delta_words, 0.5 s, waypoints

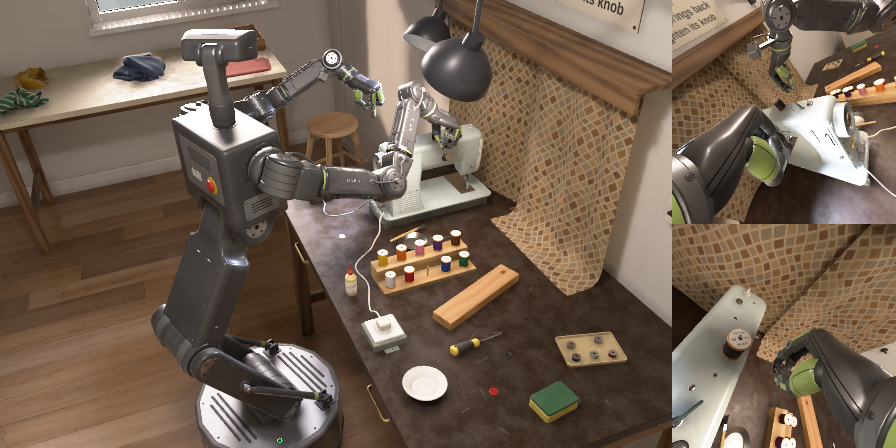R 282 907 1706, 5 100 1, 98 -5 18, 6, tips 14 36 124, 25 59 126, 6 55 124, -10 43 56, -22 42 51. L 70 873 1886, 25 95 -18, -80 31 51, 0, tips 21 -44 81, 18 -46 124, 6 -43 74, -10 -40 66, -22 -38 60. Base. Camera 1214, -4 57 82, 100 6 0

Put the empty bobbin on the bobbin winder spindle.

R away 47 tipnear 1 tipleft 3 close 6t506520493i495482493m500497499r500500500l500500500 L away 1t500500500i500499500m500499500r500500500l500500500 B500500500
